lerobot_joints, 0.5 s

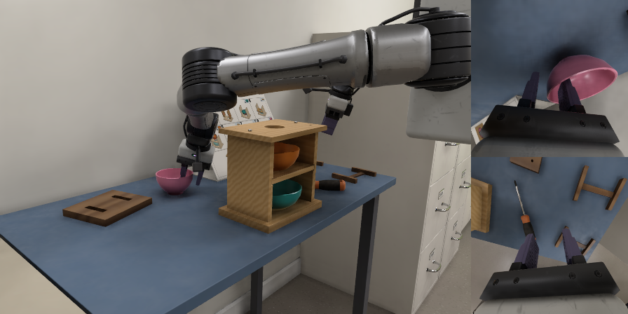R joints 95 56 -106 140 -114 76 64, 387 -203 177, 28 6 -96, 39 -92 6, 44. L joints 83 26 -108 77 73 -54 3, 650 140 50, 32 -7 -94, 80 55 24, 36. Torso joints 333. Base. Camera -71 915 368, 57 -79 -24, -81 -59 1
{"right_j1.pos": 95.2, "right_j2.pos": 56.0, "right_j3.pos": -106.4, "right_j4.pos": 139.9, "right_j5.pos": -114.0, "right_j6.pos": 75.5, "right_j7.pos": 64.2, "right_grip.pos": 47, "left_j1.pos": 82.7, "left_j2.pos": 26.0, "left_j3.pos": -108.2, "left_j4.pos": 77.0, "left_j5.pos": 72.7, "left_j6.pos": -53.8, "left_j7.pos": 2.6, "left_grip.pos": 38, "t1.pos": 333.1, "forward.pos": 0.0, "left.pos": 0.0, "turn_left.pos": 0.0}

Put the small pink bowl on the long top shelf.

{"right_j1.pos": 109.7, "right_j2.pos": 65.0, "right_j3.pos": -100.9, "right_j4.pos": 133.9, "right_j5.pos": -95.0, "right_j6.pos": 84.1, "right_j7.pos": 45.6, "right_grip.pos": 47, "left_j1.pos": 82.9, "left_j2.pos": 26.1, "left_j3.pos": -108.1, "left_j4.pos": 77.2, "left_j5.pos": 72.8, "left_j6.pos": -53.9, "left_j7.pos": 2.6, "left_grip.pos": 0, "t1.pos": 331.1, "forward.pos": -0.1, "left.pos": 0.0, "turn_left.pos": 0.0}
